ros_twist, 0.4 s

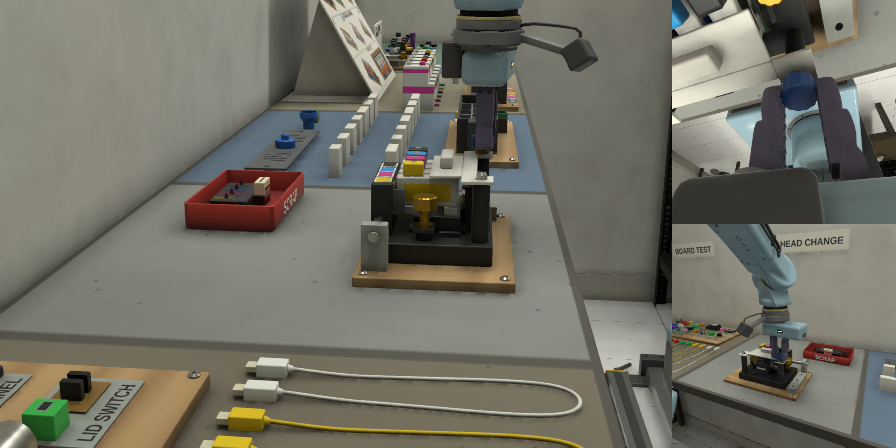R 393 -21 959, 0 0 -100, -12 -99 0, 20. Base. Camera 406 961 1141, 13 -95 -27, -99 -14 -1

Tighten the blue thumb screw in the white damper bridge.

twist: {linear: {x: 0.018, y: -0.005, z: 0.000}, angular: {x: 0.00, y: 0.00, z: -1.88}}
gripper: {position: 0.010}
cmd_vel: {linear: {x: 0.000, y: 0.000}, angular: {z: 0.000}}
